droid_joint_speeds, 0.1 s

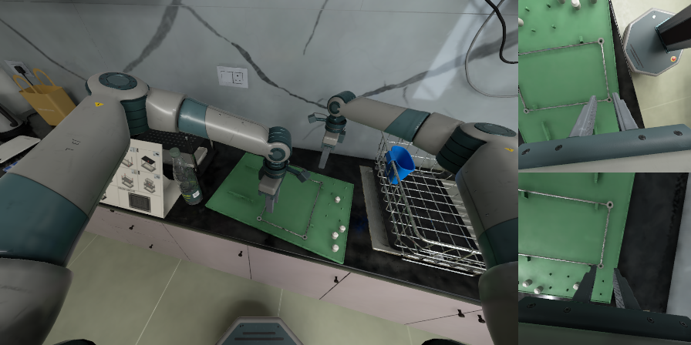R joints 84 35 -90 74 86 -85 -26, 723 -273 980, 0 0 -100, 91 -41 0, 34. L joints 96 9 -109 105 91 -71 -20, 508 -47 981, 0 0 -100, -91 42 0, 34. Torso joints 800. Base. Head 0 46. Camera 138 -2 1526, 69 0 -72, 0 -100 0

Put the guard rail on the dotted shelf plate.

[-0.18, -0.06, -0.05, -0.15, -0.09, 0.20, -0.06, 0.73, -0.22, -0.03, -0.14, -0.09, -0.24, 0.12, 0.02, 0.73, 0.038, 0.000, 0.000, 0.00, 0.00, 0.00]
